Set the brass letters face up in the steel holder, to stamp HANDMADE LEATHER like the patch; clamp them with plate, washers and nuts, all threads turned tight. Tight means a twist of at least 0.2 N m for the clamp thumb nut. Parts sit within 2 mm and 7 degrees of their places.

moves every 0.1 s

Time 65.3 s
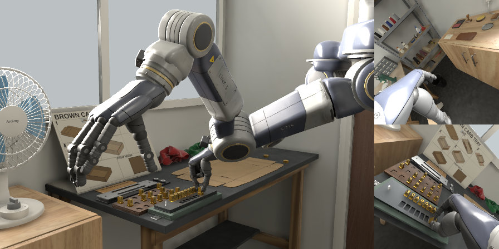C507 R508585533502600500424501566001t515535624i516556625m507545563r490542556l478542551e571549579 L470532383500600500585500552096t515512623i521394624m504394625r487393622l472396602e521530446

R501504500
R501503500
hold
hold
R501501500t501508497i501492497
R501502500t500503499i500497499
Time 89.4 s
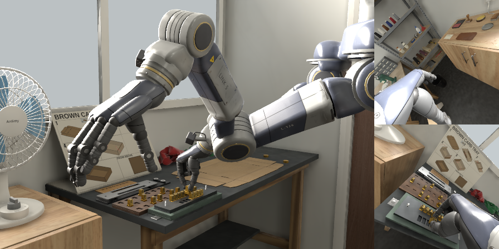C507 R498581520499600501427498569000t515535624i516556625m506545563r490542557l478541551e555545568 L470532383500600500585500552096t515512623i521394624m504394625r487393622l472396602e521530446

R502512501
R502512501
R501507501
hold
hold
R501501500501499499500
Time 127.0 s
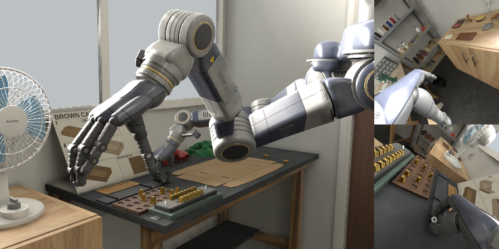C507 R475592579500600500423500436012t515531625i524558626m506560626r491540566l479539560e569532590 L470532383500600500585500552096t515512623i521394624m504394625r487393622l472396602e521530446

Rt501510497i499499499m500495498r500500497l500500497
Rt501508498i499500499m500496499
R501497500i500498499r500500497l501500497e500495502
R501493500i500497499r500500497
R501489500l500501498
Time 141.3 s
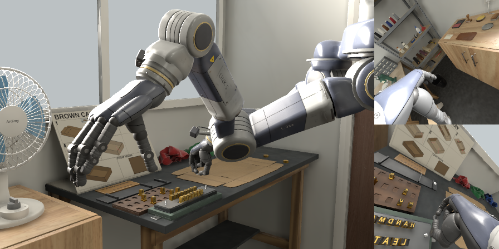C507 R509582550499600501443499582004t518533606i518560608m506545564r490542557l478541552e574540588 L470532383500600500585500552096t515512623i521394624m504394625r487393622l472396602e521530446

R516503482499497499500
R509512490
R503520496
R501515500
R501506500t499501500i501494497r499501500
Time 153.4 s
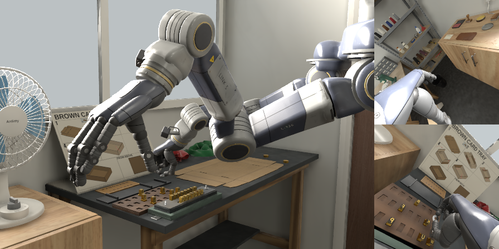C507 R478580542499600501422498563005t518532607i518559608m506545564r490542558l479541553e557531581 L470532383500600500585500552096t515512623i521394624m504394625r487393622l472396602e521530446

R506501449499500499500e478503476
R506501450e478502474
R506502451e479502471
R506503454e481502471
R505503458e484501473
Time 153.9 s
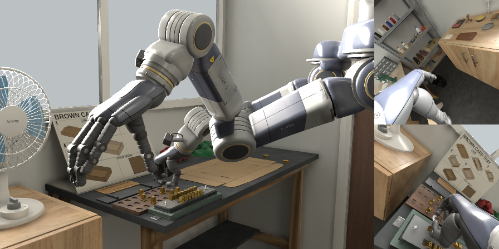C507 R481581515500600501422499563005t518532607i518559608m506545564r490542558l479541553e545533566 L470532383500600500585500552096t515512623i521394624m504394625r487393622l472396602e521530446

R504503468e488501478
R503504478e492501484
R502513489499500500500e498505491
R502520497
R501514500
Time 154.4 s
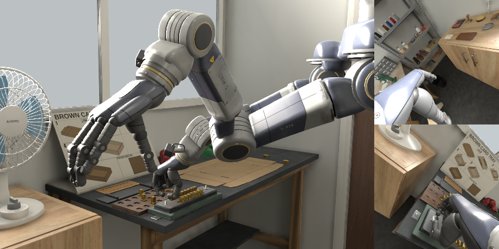C507 R482587507500600500422500563005t518532607i518559608m506545564r490542558l479541553e543535558 L470532383500600500585500552096t515512623i521394624m504394625r487393622l472396602e521530446

R501505500
R501501500
hold
hold
hold
R501502501495500505500
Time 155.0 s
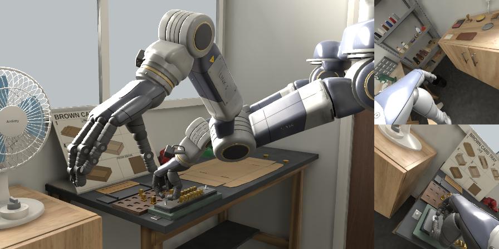C507 R482587507499600499422500563005t518532607i518559608m506545564r490542558l479541553e543536558 L470532383500600500585500552096t515512623i521394624m504394625r487393622l472396602e521530446

R502503502490500510500t499503498i501495497r499501499
R502504502493500507500
hold
R501504499
R501504499
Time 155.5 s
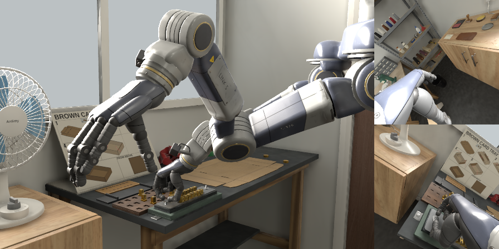C507 R482589507491599490422499563005t517532607i518559608m506545564r490542557l479541552e548539563 L470532383500600500585500552096t515512623i521394624m504394625r487393622l472396602e521530446

hold
hold
hold
hold
R500497500
R501494500
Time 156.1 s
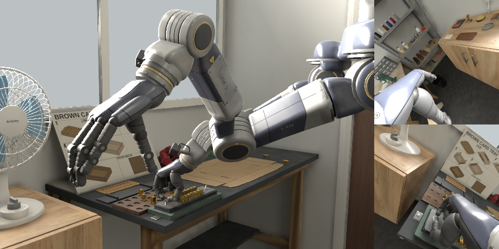C507 R482588507491599490422499563005t517532607i518559608m506545564r490542557l479541552e548539563 L470532383500600500585500552096t515512623i521394624m504394625r487393622l472396602e521530446

R501495500
hold
hold
hold
R501503500
R501504499
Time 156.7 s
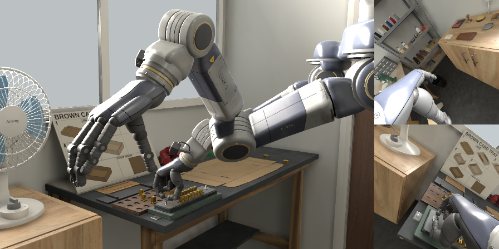C507 R482588507491599490422499563005t517532607i518559608m506545564r490542557l479541552e547539563 L470532383500600500585500552096t515512623i521394624m504394625r487393622l472396602e521530446

R501504499
R501503500
R501503501e500498502
R501504500e500498502
hold
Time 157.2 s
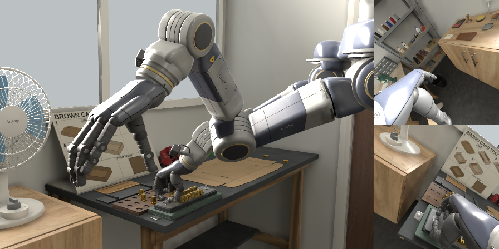C507 R482590507491599490422499563005t517532607i518559608m506545564r490542557l479541552e547539563 L470532383500600500585500552096t515512623i521394624m504394625r487393622l472396602e521529446

hold
hold
R500502500
R500504500
R501505500
R501504500t500502499i501496498
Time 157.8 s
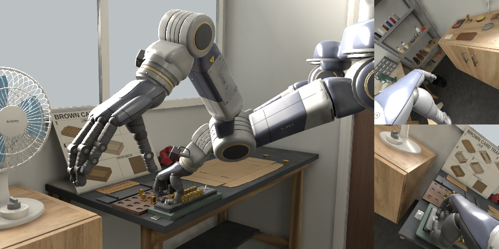C507 R482591507491599490422499563005t517532607i518560608m506545564r490542557l479541552e548540562 L470532383500600500585500552096t515512623i521394624m504394625r487393622l472396602e521530446

Rt500501499i500499499
Rt500499500i500501500
Rt500497500i500502500
Rt500496501i500504500
Rt500493500i499508500m500499504r500500502l500499502
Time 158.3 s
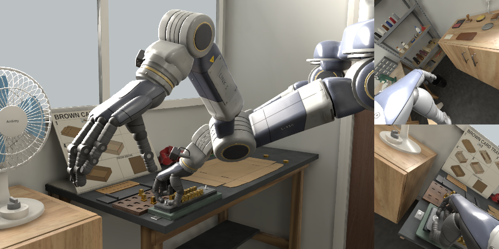C507 R482591507491599490422499563010t517529607i518563608m506545564r490542558l479541553e548540562 L470532383500600500585500552096t515512623i521394624m504394625r487393622l472396602e521530446

Rt500495500m500500506r500500504l500500503
Rm500500506r500499503l500500503
Rm500500505r500500502l500500503
Rm500499504r500500502
Rr500500502
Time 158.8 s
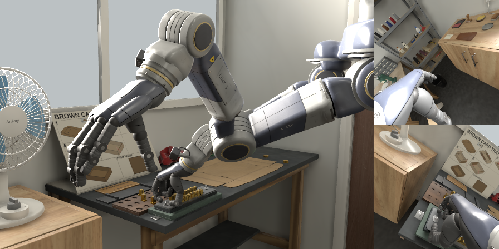C507 R482591507491599490422499563016t517525607i517568608m506544573r490542562l478541557e548540562 L470532383500600500585500552096t515512623i521394624m504394625r487393622l472396602e521529446

R501498500r500500502l500500501
R501494500r500500502
R501491500
R501489500l501499501
R501484500r500499501
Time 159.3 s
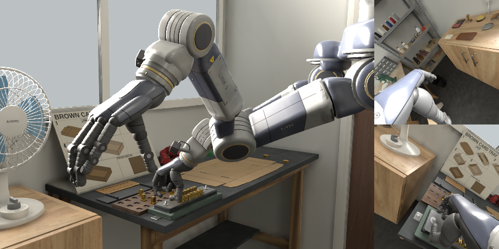C507 R482587507491599490422499563016t517525607i517568608m506543574r490542565l478540558e547539563 L470532383500600500585500552096t515512623i521394624m504394625r487393622l472396602e521530446

R501481500e496491503
R501487500r500499501l500499501e497492503
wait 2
Rl501500500
hold
Rt500498504i500504506m500500505
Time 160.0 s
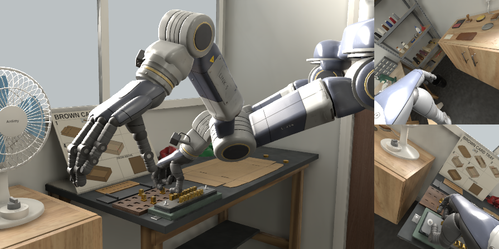C507 R482582507491599490422499563016t517525607i517569609m506543574r490540566l479539559e546536563 L470532383500600500585500552096t515512623i521394624m504394625r487393622l472396602e521529446

Rt501489513i500515514m499505523
Rt500475517i501528516m498528544
Rt500469511i505527509m497552542
Rt498476503i506519501m499554524
Rt498488498i505508498m503532505
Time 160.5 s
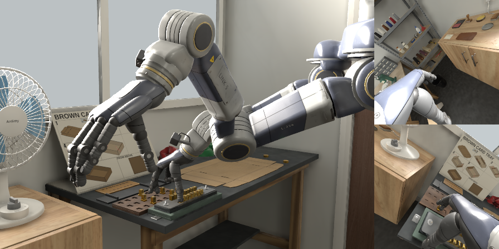C507 R482582507491599490422499563095t517490624i522604625m504597626r490540566l479539559e546536563 L470532383500600500585500552096t515512623i521394624m504394625r487393622l472396602e521529446

Rt498496499m503515500
hold
hold
R506499511500501500500t500506501i501499500m500495500
R512498524500503500500t500511501i501491500m500488500
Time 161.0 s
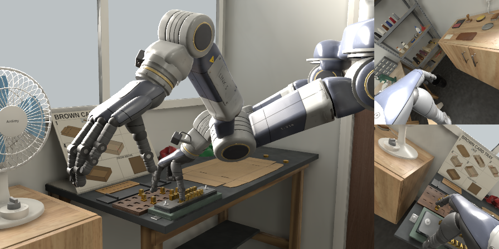C507 R483582510491599491423499564093t515492624i524599627m506602625r490540566l479539559e547536565 L470532383500600500585500552096t515512623i521394624m504394625r487393622l472396602e521529446

R519498535500504500500t500514501m500488500e520503527
R524497543500505500500t500512500i500494498m500488500e527502532
R527496550501507499500t500511500i500493499m500488500e533501534
R530496555501508499500t500512500i500489500m500488500e540500535
R532496558501508499500t500512500i500488500m500488500e546500534
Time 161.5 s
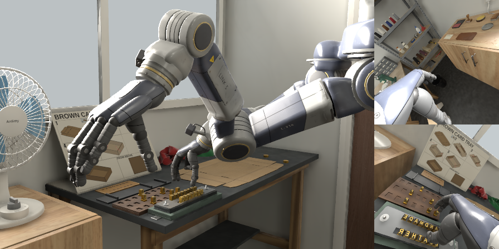C507 R497579537490599492431499573055t515512625i524583626m506582625r490540566l479539559e564538583 L470532383500600500585500552096t515512623i521394624m504394625r487393622l472396602e521529446

R533496558501508498500t500510500i500488500m500488500e550499531
R533497558501508498500t500509500i500489500m500493500e552496526
R533498558501508499500t500502500i500495500m500495500e555493523
R534498558501508499500t500503500i500496500m500497500e556491518
R534499557501508499500t500501500m500499500e556490512
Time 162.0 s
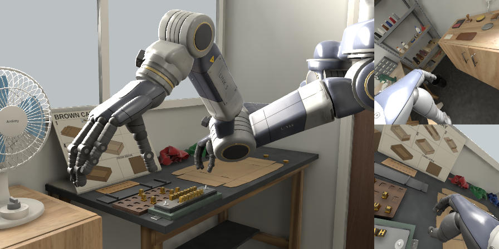C507 R514578570491599495443499582035t515521625i524571626m506571625r490540566l479539559e594535597 L470532383500600500585500552096t515512623i521394624m504394625r487393622l472396602e521530446

R535500557501508498500t500506499i499496499m500497499r500500498l500500499e556489507
R535499557501508498500t500502500i500499500m500499500r500500501l500500501e554489502
R535500556501508499500t500505499i500497499m500497499r500500499l500500499e551488498
R535500556501508499500t500499500i500501500m500501500r500500501l500500501e547488495
R536500556500508499500e542488492
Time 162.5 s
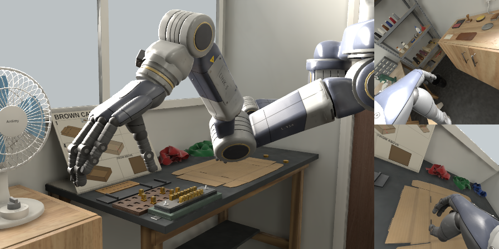C507 R533577602493600497456500590029t515525624i523568625m506569625r490540566l478539559e623529598 L470532383500600500585500552096t515512623i521394624m504394625r487393622l472396602e521530446

R536500556500508499500m500501501e537488490
R536501556501508499500e531489490
R536501554501507499500e526483493
R534501550501507499500e518455504
R532501547501507499500e508437510
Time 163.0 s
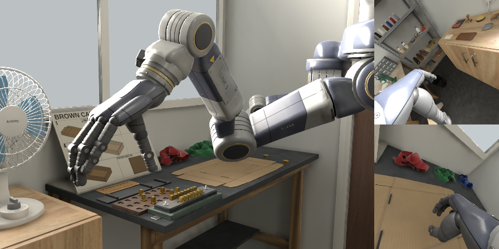C507 R551578632495600499469500595031t515524624i523570625m506570626r490540566l478539560e639517596 L470532383500600500585500552096t515512623i521394624m504394625r487393622l472396602e521530446

R533501549501507499500e504443506
R535501551500508499500e500461502 Le500499501
R538502553500508499500e500478500
R538503554501508499500e498492501
R539504554501508499500e498500501
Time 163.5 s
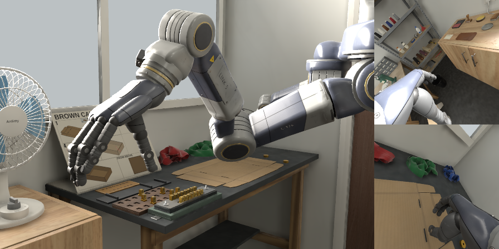C507 R571579662497600500484500599031t515524624i523570625m506570626r490540566l478539560e640498597 L470532383500600500585500552096t515512623i521394624m504394625r487393622l472396602e521529446

R539504553500507499500
R539505552500508499500
R539506552501508499500
R535512545501507499500e482517508
R527520535500507499500
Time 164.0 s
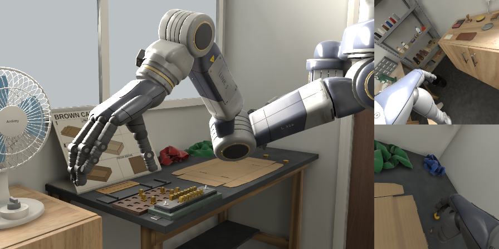C507 R591583690499600500498500600031t515524624i523570625m506570626r490540566l478539560e633506600 L470532383500600500585500552096t515512623i521394624m504394625r487393622l472396602e521529446

R519521525501506499500
R514515518501504499500
R510508511
R504504504500501499500
R501502500
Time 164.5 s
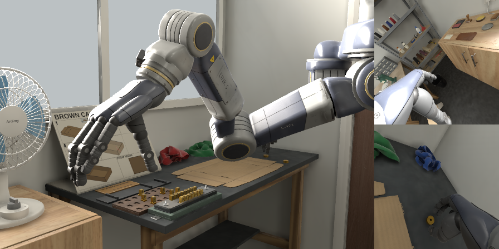C507 R596589697500600500503500600031t515524624i523570625m506570626r490540566l478539560e625513602 L470532383500600500585500552096t515512623i521394624m504394625r487393622l472396602e521529446

hold
hold
R501502499
R500509500
R499515501
R499513501
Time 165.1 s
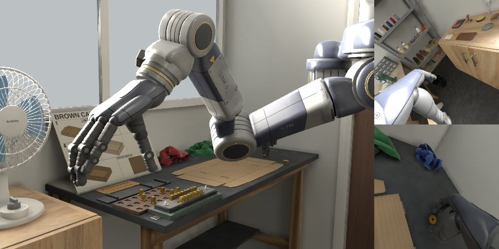C507 R595592698500600500503500600031t515524624i523570625m506570626r490540566l478539560e623516602 L470532383500600500585500552096t515512623i521394624m504394625r487393622l472396602e521529446

R501508500
hold
R500501499t500504500i500497500m500495499
Ri500496500m500495499
Rt500504500m500495500
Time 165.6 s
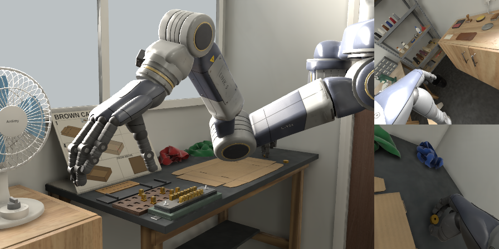C507 R595594698500600500503500600025t515526624i523567625m506566625r490540566l478539560e621517602 L470532383500600500585500552096t515512623i521394624m504394625r487393622l472396602e521529446

Rt500504500i500496500m500496500
Ri500496500m500496500
Rt500499500i500496500m500501500
Ri500496500m500501500
Ri500496500
